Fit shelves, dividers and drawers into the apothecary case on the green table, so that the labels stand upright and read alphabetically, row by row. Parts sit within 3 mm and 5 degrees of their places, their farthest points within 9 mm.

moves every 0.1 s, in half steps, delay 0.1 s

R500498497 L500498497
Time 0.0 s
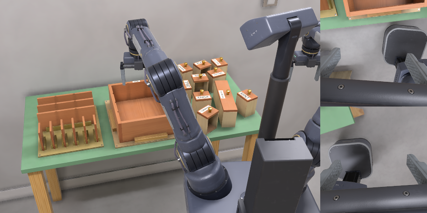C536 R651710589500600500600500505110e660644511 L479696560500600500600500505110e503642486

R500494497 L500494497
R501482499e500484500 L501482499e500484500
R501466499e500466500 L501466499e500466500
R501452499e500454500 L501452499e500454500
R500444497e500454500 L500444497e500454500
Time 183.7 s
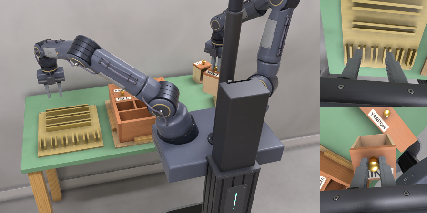C536 R560717622500600500582500442018e610615577 L382733590500600500597500525040e434648537

R388498479500472500500
R388498479501472501500
R390500479500472503500
R388500479499472501500
R388498479500472500500
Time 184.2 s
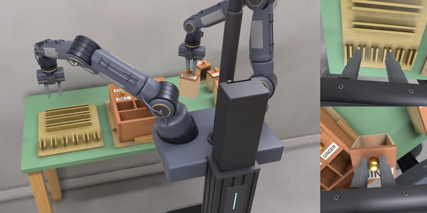C536 R531717616500600500593500464018e591616583 L382733590500600500597500525040e434648537

R389498478501472501500
R389498478500472503500
R390498479500474503500
R392498481500474500500
R389498478500472500500
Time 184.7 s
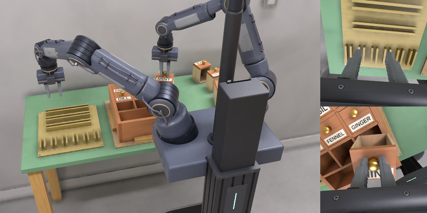C536 R501717611500600500599500488018e570622586 L382733590500600500597500525040e434648537

R390500479501472501500
R390500479500472503500
R392500481500474503500
R395502481499474501500
R405508482501476501500
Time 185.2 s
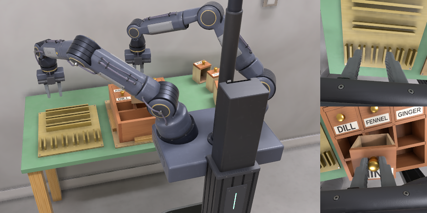C536 R472717605500600500599500513018e548636587 L382733590500600500597500525040e434648537

R429514485501482501500
R457518490501490501500
R481512496500496503500
hold
hold
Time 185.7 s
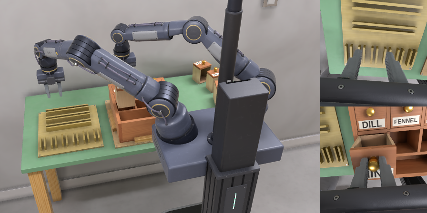C536 R458721603499600500597500525018e534650585 L382733590500600500597500525040e434648537

hold
L501498499
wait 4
R506508497
R506518497
R504522498
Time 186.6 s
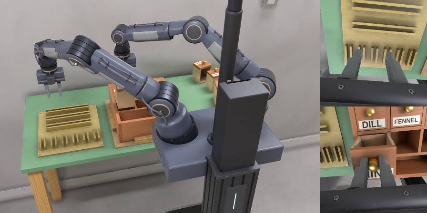C536 R458723603499600500597501524018e535650585 L382733590501600500597500525040e434648537

R501518499
R503516497
R504512498
R504506498
hold
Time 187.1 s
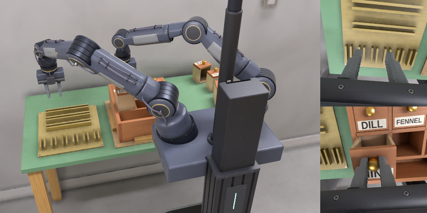C536 R458727602499600500597501524018e534651586 L382733590501600500597500525040e434648537

hold
hold
R504520498
R504540498
R504560498
R503564500
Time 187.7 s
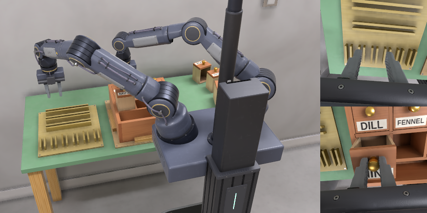C536 R458732602499600500597501525018e533652586 L382733590501600500597500525040e434648537

R503566500
R504564498
R504548498
R504532498
R504520498
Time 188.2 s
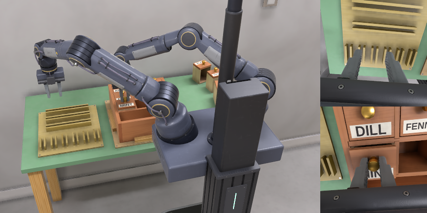C536 R458748602499600500597501524018e530658587 L382733590501600500597500525040e434648537

R504516498
R504510498
R504504498
hold
hold
R503498500
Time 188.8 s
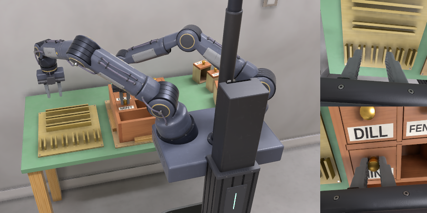C536 R458751603499600500597501524018e529660587 L382733590501600500597500525040e434648537

hold
hold
R503498497
hold
hold
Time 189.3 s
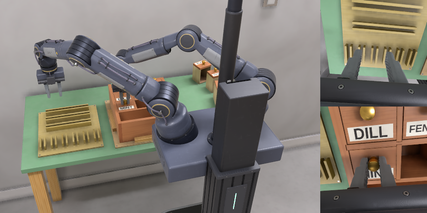C536 R458751603499600500597501524018e529660587 L382733590501600500597500525040e434648537

R503498500
hold
hold
R503498500500500500522
hold
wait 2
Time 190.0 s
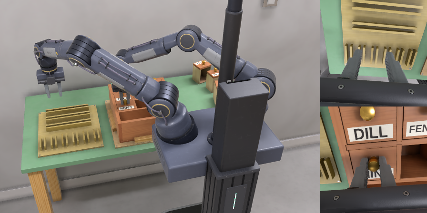C536 R458751603499600500597501524018e529660588 L382733590501600500597500525040e434648537

hold
R503498497
R503488497
R504472496
R513454507500504500500
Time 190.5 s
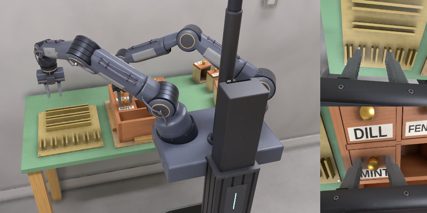C536 R458750603499600500597501524040e529660588 L382733590501600500597500525040e434648537

R529440522500512500500
R549446544500522500500
R567466560500532500500
R576490568500536500500
R577498573500538500500
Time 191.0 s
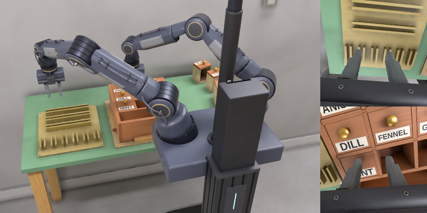C536 R469739613499600500600501507040e537649591 L382733590501600500597500525040e434648537

R577500573500538500500
R579500571500538500500
R580500573499538499500
R580500573499538499500
R577502573500538500500
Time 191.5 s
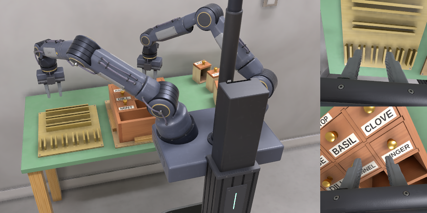C536 R488739632499600500596500473040e548643599 L382733590501600500597500525040e434648537

R579500574501540499500
R580500573501538499500
R577500570500536500500
R579502571500538500500
R579500574500538500500
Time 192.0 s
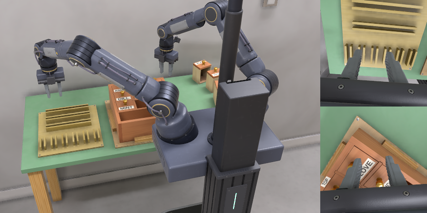C536 R508740652500600500581500442040e557640606 L382733590501600500597500525040e434648537

R577500573500538500500
R577500573500538500500
R579502571501538499500
R577502573503538500500
R577502573501538501500
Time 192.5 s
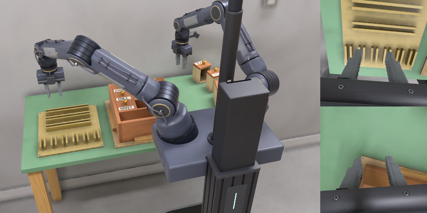C536 R528740672500600500556500417040e565642614 L382733590501600500597500525040e434648536

R579500571500538500500
R579500571500538500500
R579500574500538500500
R577502573500536500500
R573502566500534500500
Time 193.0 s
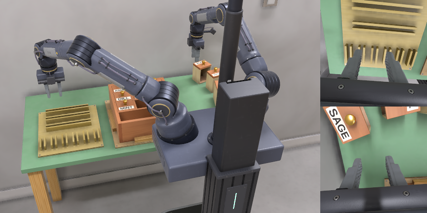C536 R547741691500600500525500403040e572649623 L382733590501600500597500525040e434648536

R564500558501530499500
R548500542501524499500
R528500523501514501500
R513498510501506501500
hold
